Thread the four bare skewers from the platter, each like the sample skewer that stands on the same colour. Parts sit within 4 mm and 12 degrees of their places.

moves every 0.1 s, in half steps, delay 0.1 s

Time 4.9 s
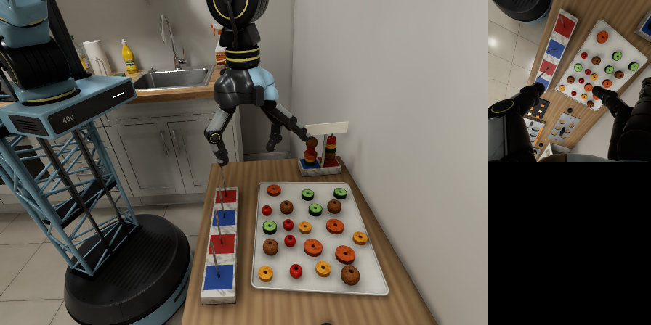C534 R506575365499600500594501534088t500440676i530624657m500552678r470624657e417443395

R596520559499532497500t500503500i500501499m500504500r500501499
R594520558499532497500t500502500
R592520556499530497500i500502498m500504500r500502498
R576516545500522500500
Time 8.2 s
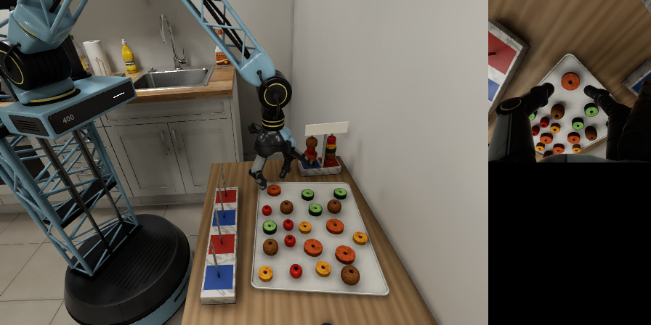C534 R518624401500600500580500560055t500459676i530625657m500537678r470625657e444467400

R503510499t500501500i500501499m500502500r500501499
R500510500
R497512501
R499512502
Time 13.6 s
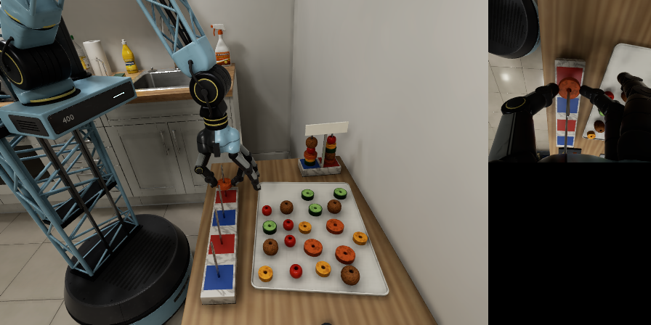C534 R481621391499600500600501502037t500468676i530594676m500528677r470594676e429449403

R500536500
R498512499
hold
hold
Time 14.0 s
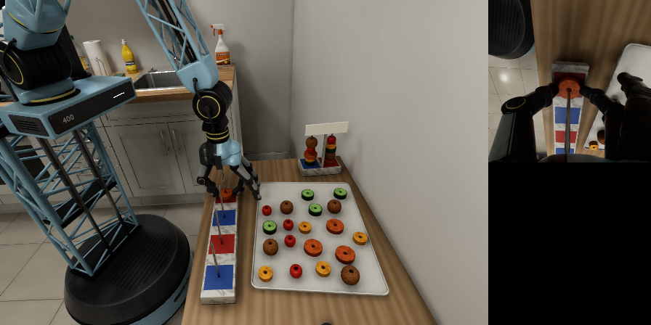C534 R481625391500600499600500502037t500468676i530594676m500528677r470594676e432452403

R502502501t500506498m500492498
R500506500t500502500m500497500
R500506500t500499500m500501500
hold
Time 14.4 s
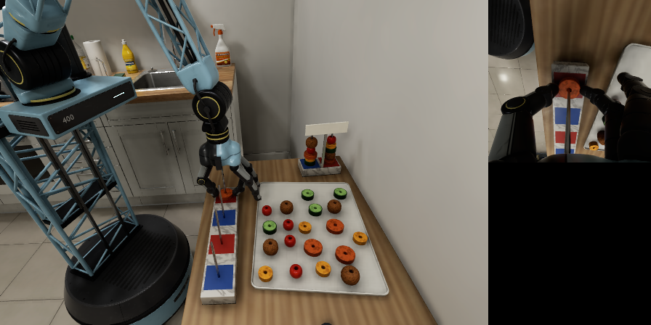C534 R481626391500600499600500502039t500467676i530594676m500529678r470594676e433453403

R500498500t500499500
R500494500t500499500m500501500
R500482500t500497500i500504498m500503500r500504498
R500466500t500493500i500512494m500508500r500513494
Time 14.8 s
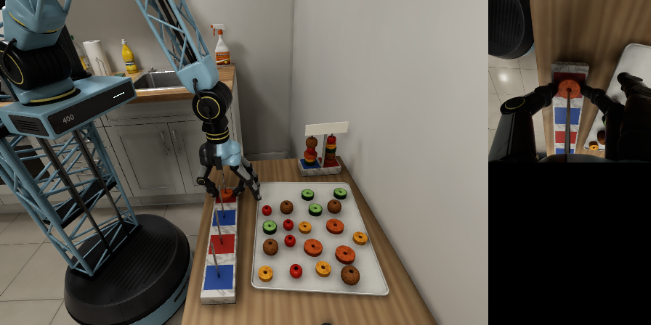C534 R481625391500600499600500502042t500466676i530595676m500531678r470595676e432452403

R500434500t500493500i500516491m500508500r500517491
R500410500i500520488r500516490
R503394499500496500500i500514491r500515489
R509394497502492501500i500510493r500513490
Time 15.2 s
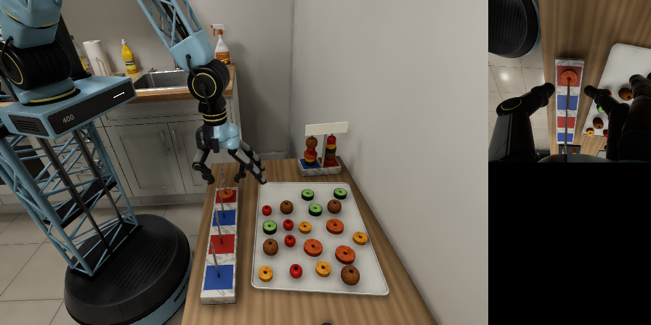C534 R481608391500600499600500503056t500459676i530616664m500539678r470615665e421441406

R535410490502484501500i500508494r500509493
R564434483502476501500i500506495r500505496
R589476478502470501500i500504497
R599512474502470501500
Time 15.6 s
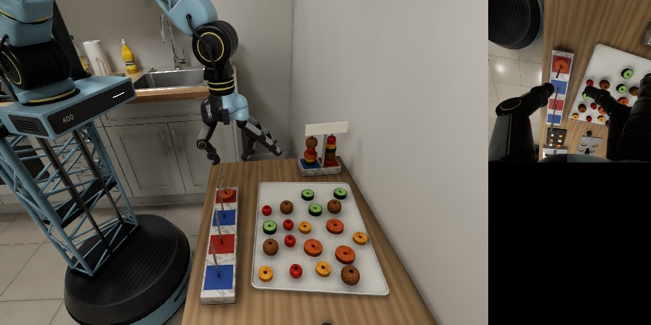C534 R495594387500600500598500522056t500459676i530625657m500539678r470624657e417439404

R597542473500468500500
R593558475500468500500
R584570479500468500500
R578578480499470497500
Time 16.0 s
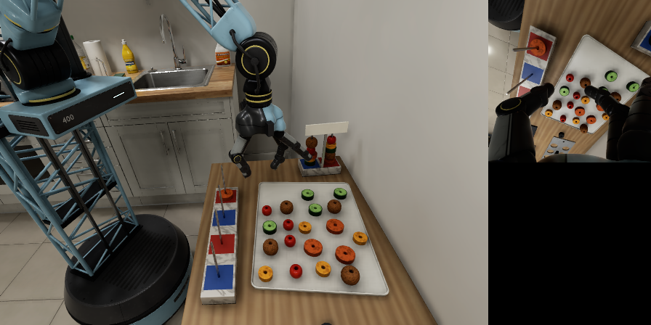C534 R512604382499600500591501541057t500459676i530625657m500539678r470624657e431455396

R567584482499472497500
R557582487499474497500
R537568491499480497500
R522546496499488497500
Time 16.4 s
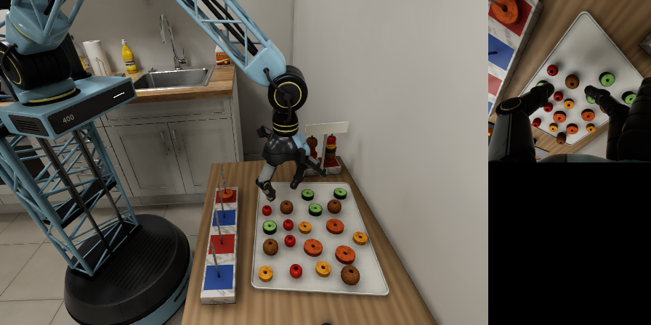C534 R524621379499600501582501557057t500459676i530625657m500539678r470624657e442472390

R509520497
R503508499
R500500500
hold
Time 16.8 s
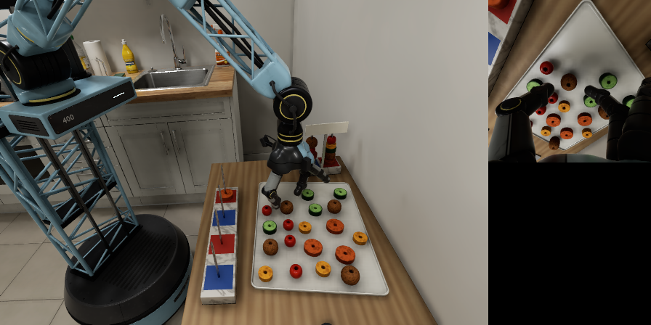C534 R525623379500600500581500559057t500459676i530625657m500539678r470624657e443474390

R500504500t500502500m500498500
R498526499t500506500m500495500
R498546499t500509500m500492500
R498544499t500511500m500490500
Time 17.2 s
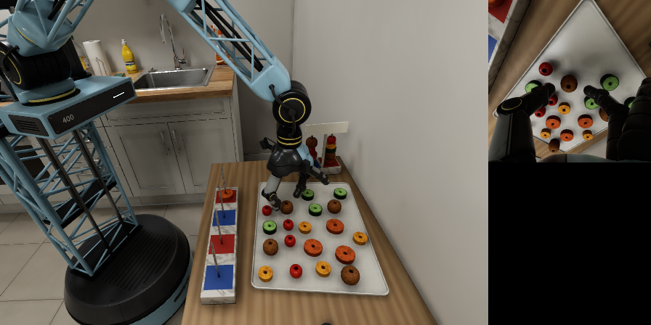C534 R525630379499600500581500559045t500465676i530625657m500533678r470624657e445477389

R500530500t500512500m500489500
Rt500502500m500498500
Rt500504499i500498501m500494499r500497502
Rt500506498i500494505m500490497r500493506
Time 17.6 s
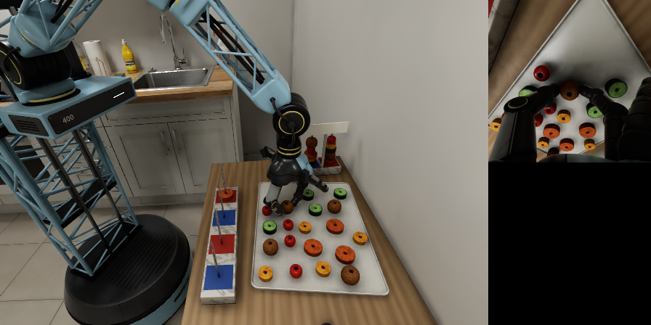C534 R525632379500600500581500559034t500471676i530624658m500528678r470623658e446480389

Rt500508497i500493506m500488496r500492506
R497484501500502500500t500509498i500492506m500488497r500492506
R494464501500506500500i500492506m500489497r500492506
R481436504500514500500i500492506r500492505
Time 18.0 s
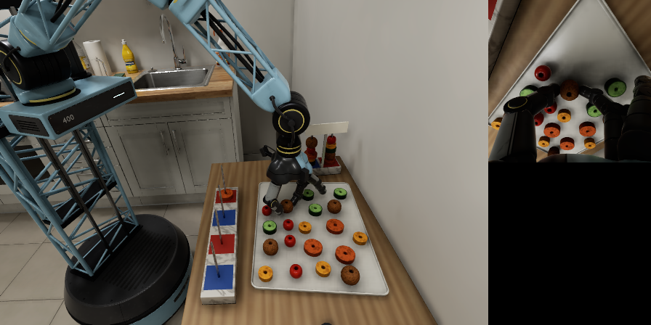C534 R524627379500600500583500556031t500472676i530613666m500526678r470613666e445477390

R463416509500522500500i500492505r500492505
R445410514500528500500i500492505r500492505
R433412518500532500500i500492505r500492505
R426420521501534503500i500492505r500492505
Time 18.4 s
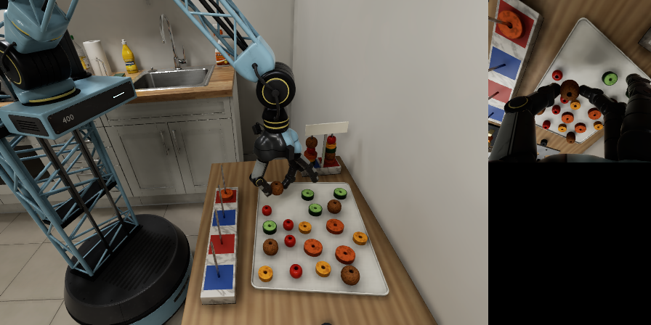C534 R514611382501600500591499541031t500472676i530605671m500526678r470604672e434459395

R421424522501534503500r500492504
R415432523501534503500
R410438524502534501500
R406450526502530501500r500498501
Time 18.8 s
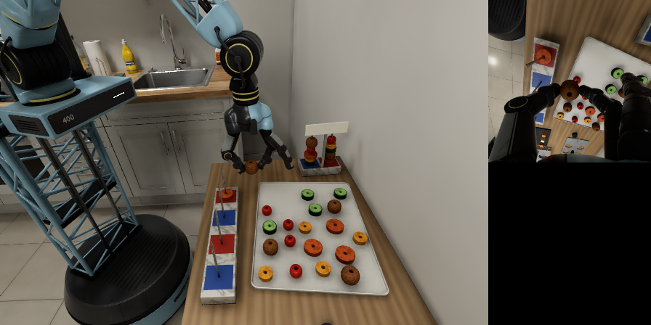C534 R496596387501600500599499517031t500472676i530599675m500526678r470596676e420441403

R410464524501528503500
R430488518501520503500
R455506513501512503500
R479510506
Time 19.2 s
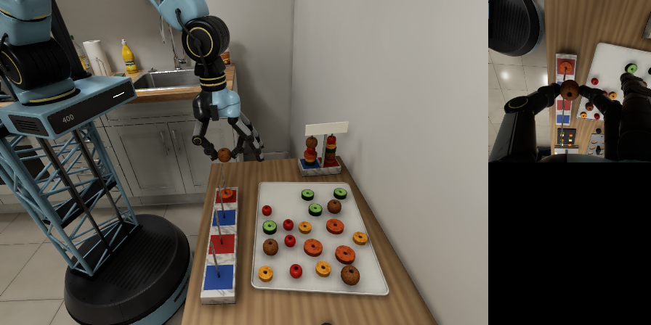C534 R481593391501600500600499501031t500472676i530599675m500526678r470595676e411433409

R494502501
hold
hold
R498504499
R497510501
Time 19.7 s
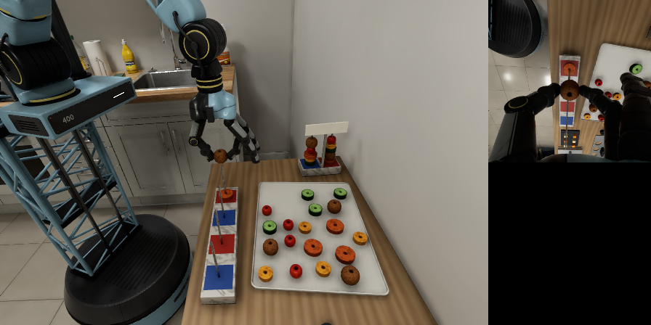C534 R481593391500600500600500501031t500472676i530599675m500526678r470595676e411433409

R497518501
R500528500
R500546500
R500566500
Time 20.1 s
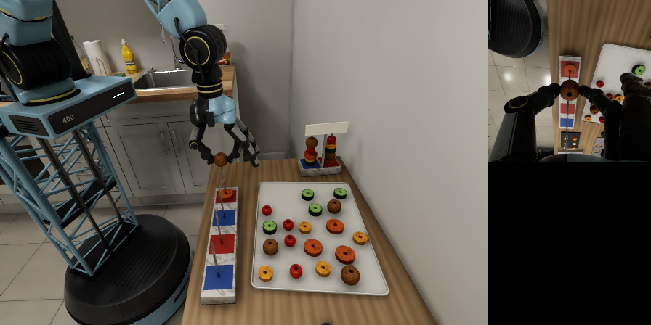C534 R480599391500600500600500501031t500472676i530599675m500526678r470595676e415436407

R500582500
R499586502
R499576502
R498558499
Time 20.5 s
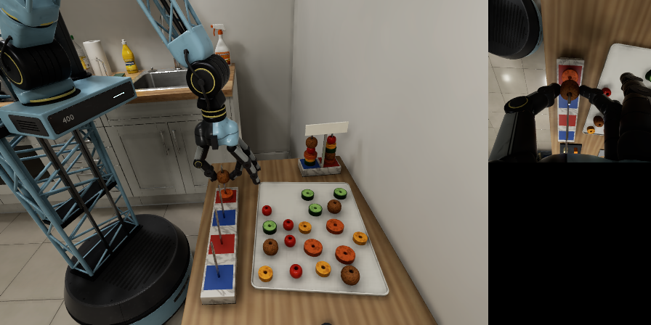C534 R480617391499600500600501501031t500472676i530599675m500526678r470595676e427446404

R498532499
hold
hold
hold
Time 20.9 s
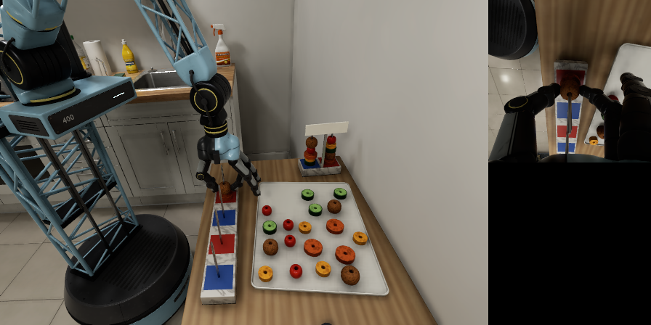C534 R480621391500600500600500501031t500472676i530599675m500526678r470595676e429449403

R500504500t500506498m500491497
R500508500t500502499m500497499
Rt500499500m500501500
hold
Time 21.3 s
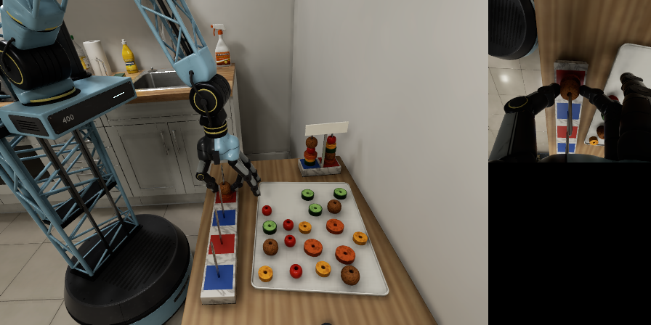C534 R480622391500600500600500501032t500472676i530599675m500527678r470595676e430450403

R500498500t500499500
R500496500t500499500m500501500
R500482500t500497500m500503500
R500464500t500492500i500508495m500507500r500510495
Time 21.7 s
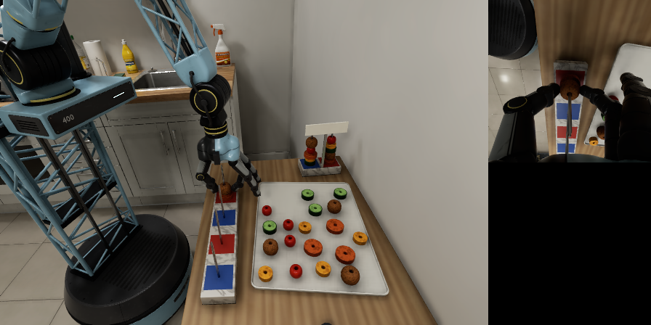C534 R480621391500600500600500501035t500470676i530599675m500529678r470595676e429449403

R500434500t500490500i500514491m500509500r500517491
R500410500t500491500i500519487m500508500r500520488
R503396499i500515489r500516489e431442510
R513398499i500511491m500502500r500512491e438452510
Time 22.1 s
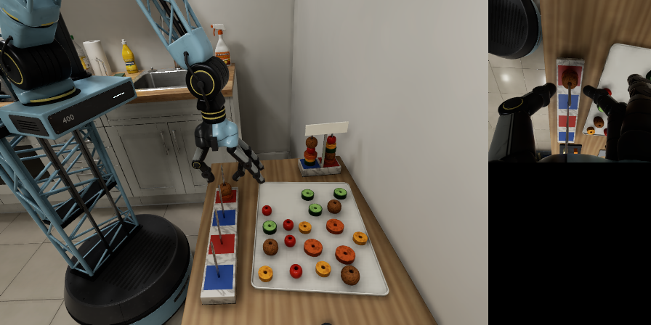C534 R480606391500600500600500501054t500461676i530615665m500538678r470613666e417438406

R548426500502498501500i500507494r500509493e475480509
R582460504502496501500e518512505
R602498505501496503500r500502498e553538497
R605524505500496500500i500501499r500502498
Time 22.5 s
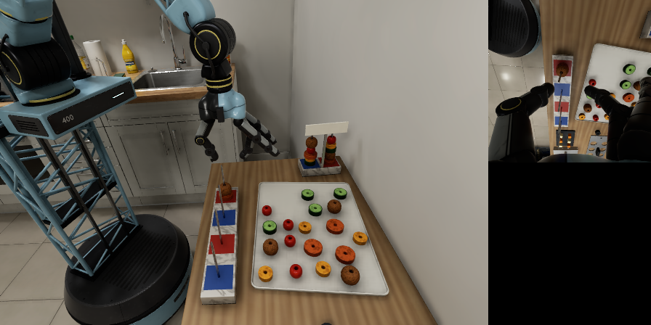C534 R492593391500600500600500503056t500459676i530623658m500539678r470623659e419439407

R603540504500496500500i500501499
R600548504500496500500r500503497
R598554505498496499500
R593558504499494497500
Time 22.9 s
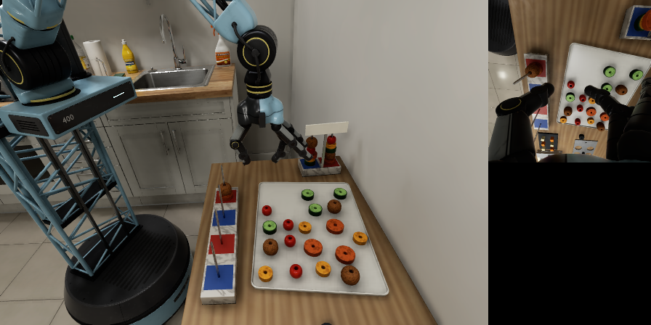C534 R513601392498600501600501505057t500459676i530624657m500539678r470622659e435454405

R592560503
R592564503499496497500r500504496
R586566504499496497500
R576566505499496497500
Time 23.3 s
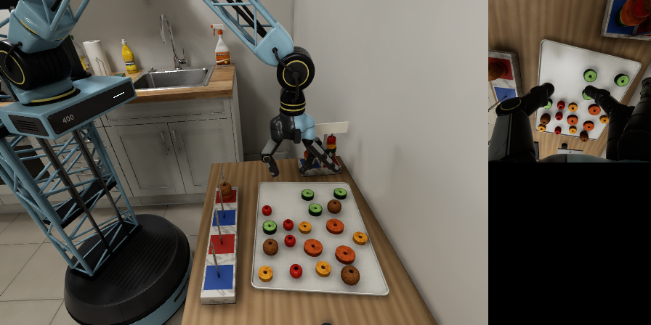C534 R533614393498600501600501509057t500459676i530624657m500539678r470622659e448472405

R554554502
R532538499499498497500
R513518499
R504506501
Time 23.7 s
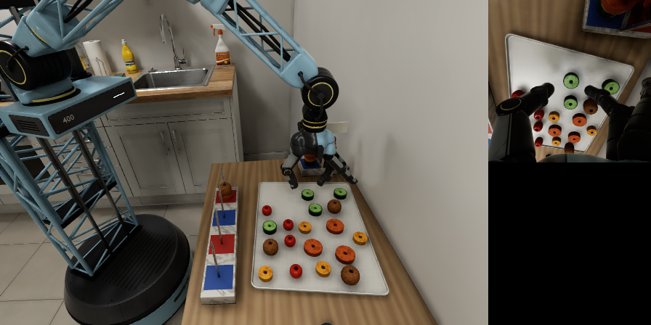C534 R543624393499600501599501511057t500459676i530624657m500539678r470622659e454483405

hold
hold
R498524499t500502500m500498500r500503498
R498548499t500506500m500495500
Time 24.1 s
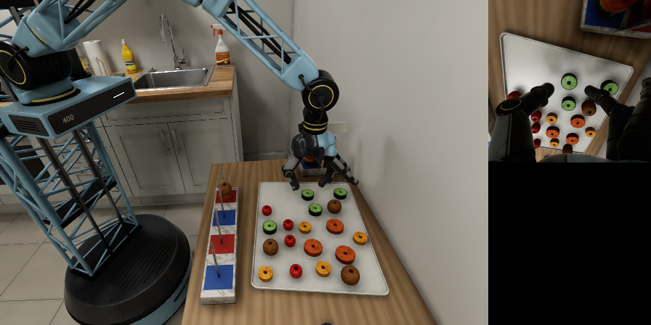C534 R543624393500600500599500511056t500459676i530624657m500539678r470622659e455484405

R500550500t500509500m500491500
R502532501t500511500m500490500
R497514501t500512500m500489500
R497506501t500502500m500498500
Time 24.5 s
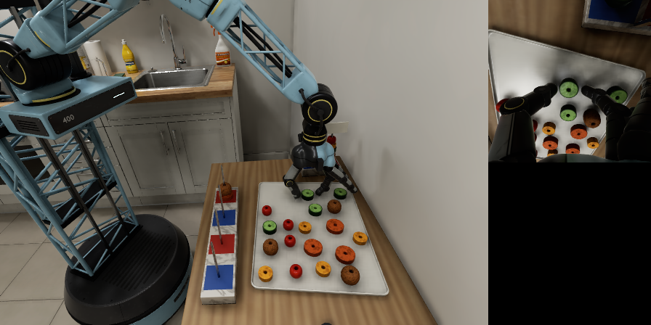C534 R543633393500600500599500511038t500468676i530625657m500530678r470624657e457489405

Rt500505498i500497503m500493498r500497503
R500504500t500507498i500494505m500489497r500493506
R497488501t500508498i500493506m500488497r500493506
R493466500t500508498i500492506r500492506
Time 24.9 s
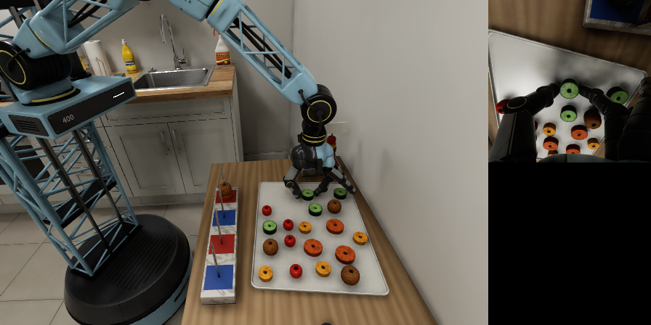C534 R543633393499600500599501511032t500471676i530621660m500526677r470620661e457488405

R477434499499502497500t500508498i500492506r500492506
R456414497500504500500i500492506r500492506
R437410497500504500500i500492505r500492505
R423420497500504500500i500492505r500492505
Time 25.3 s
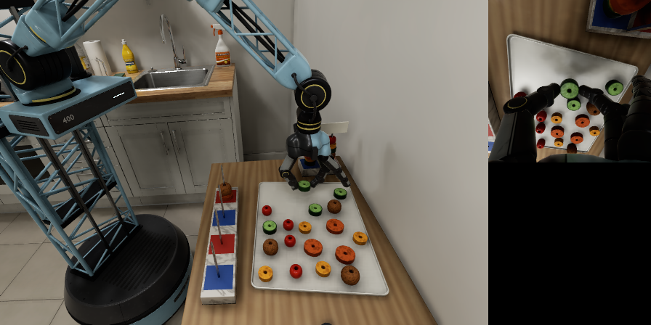C534 R535617393501600500600499509032t500471676i530610668m500526678r470610669e448472405

R411428496502506501500i500492505r500492505
R407434496501506503500i500492505r500492505
R402440495501504503500i500491504
R400446496501504503500
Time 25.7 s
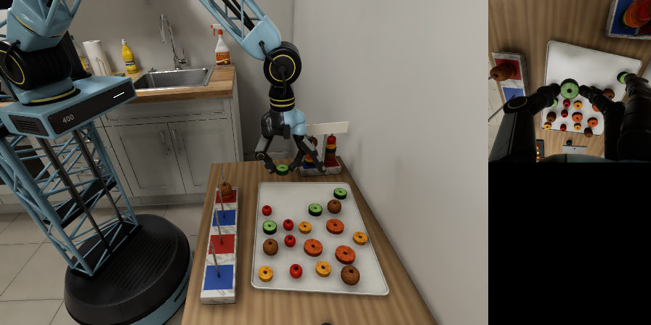C534 R515603392501600500600499505032t500471676i530600674m500526678r470600674e434452406

R395454495501504503500i500495502r500499500
R392462496501506503500
R392474496
R397484496501504503500r500497501
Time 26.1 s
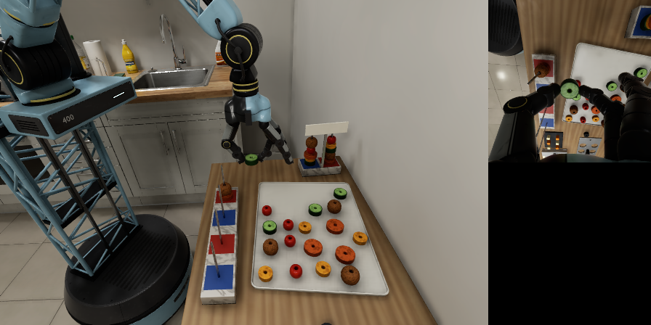C534 R496595392501600500600499502032t500471676i530595676m500526678r470599675e418438408

R418494496
R448500499501502503500
R477502499r500498501
hold
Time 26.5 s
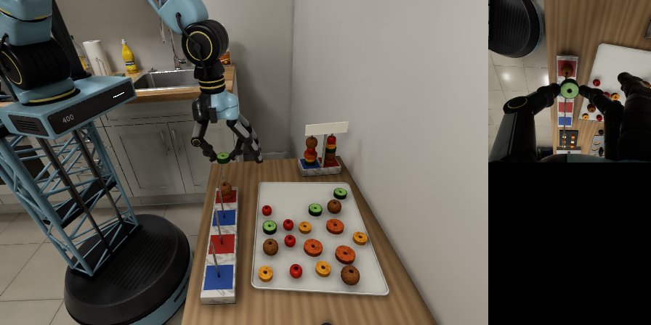C534 R481594391501600500600499501032t500471676i530595676m500526678r470596676e412433408

R498500499
hold
hold
R500504500
R498508499
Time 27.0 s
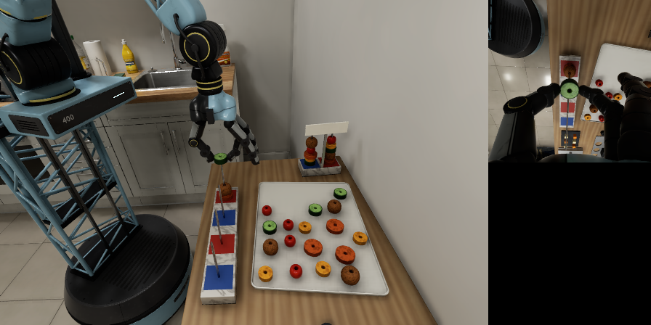C534 R480594391500600500600500501032t500471676i530595676m500526678r470595676e412434408

R498516499
R500528500
R500552500
R500572500
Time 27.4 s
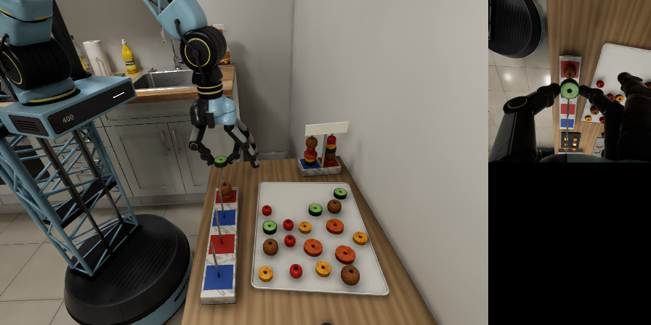C534 R480599391500600500600500501032t500471676i530595676m500526678r470595676e416437407

R498576499
R500564500
R499536502
hold
